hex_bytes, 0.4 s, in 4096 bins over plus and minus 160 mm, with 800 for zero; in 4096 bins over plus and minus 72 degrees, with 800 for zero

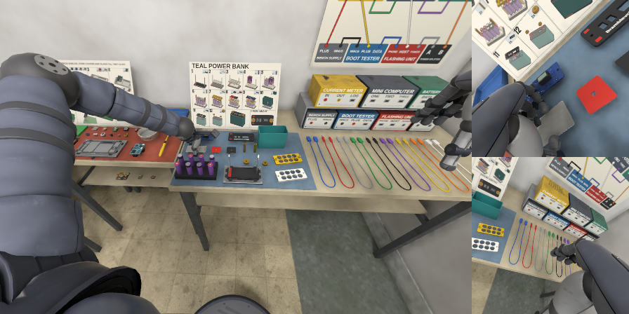R 316 181 223, 0 100 0, 34 0 94, 96, tips 15 -12 123, 21 106 124, 4 106 125, -13 107 122, -28 104 102. L -167 538 573, -9 100 1, -4 0 -100, 22, tips 17 -20 107, 17 -72 108, 6 -44 69, -10 -40 61, -21 -40 55. Base. Camera 541, 0 71 70, 100 0 0

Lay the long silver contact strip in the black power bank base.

80080080080080080000080080080080080080080080080080080080080080080082F82E698800800800EC68008008008008008008007FF7EC8017F47F9800800800800800800
